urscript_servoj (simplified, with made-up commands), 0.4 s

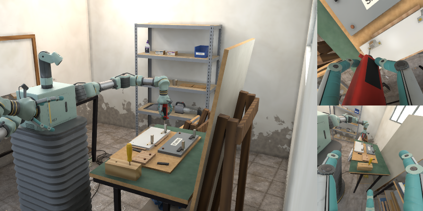R joints 49 63 7 105 -80 110 -140, 374 -301 462, 19 94 -29, 95 -25 -17, 142, tips 0 -82 147, 71 41 147, -71 41 147. L joints 109 75 -113 61 -119 105 -139, 425 676 168, 2 4 -100, 0 -100 -4, 39, tips 0 21 145, 20 -24 144, -29 -8 145. Torso joints 402. Base. Camera 1344 -1160 859, -45 85 -29, 88 47 1
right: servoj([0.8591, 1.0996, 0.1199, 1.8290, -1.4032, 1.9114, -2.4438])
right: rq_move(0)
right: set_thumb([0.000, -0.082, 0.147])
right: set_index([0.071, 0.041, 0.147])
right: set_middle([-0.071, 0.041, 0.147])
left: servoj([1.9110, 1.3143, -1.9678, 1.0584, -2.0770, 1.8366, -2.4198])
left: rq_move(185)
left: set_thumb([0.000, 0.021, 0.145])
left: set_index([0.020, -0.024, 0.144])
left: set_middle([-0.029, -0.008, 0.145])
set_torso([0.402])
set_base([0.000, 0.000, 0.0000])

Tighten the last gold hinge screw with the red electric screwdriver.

right: servoj([0.8605, 1.0995, 0.1194, 1.8305, -1.4030, 1.9107, -2.4416])
left: servoj([1.9116, 1.3182, -1.9652, 1.0579, -2.0805, 1.8378, -2.3911])
left: rq_move(212)
left: set_thumb([0.001, 0.009, 0.140])
left: set_index([-0.008, 0.004, 0.124])
left: set_middle([0.012, -0.011, 0.128])
set_base([0.000, 0.000, 0.0006])
